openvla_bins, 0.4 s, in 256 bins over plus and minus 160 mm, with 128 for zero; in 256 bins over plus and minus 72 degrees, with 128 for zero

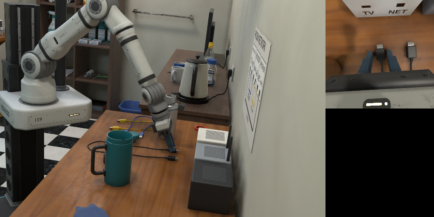R 35 147 1496, 31 91 27, -8 31 -95, 32. Base. Camera 627, 9 -94 -31

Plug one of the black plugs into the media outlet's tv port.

128 131 129 128 128 128 0 128 128 128
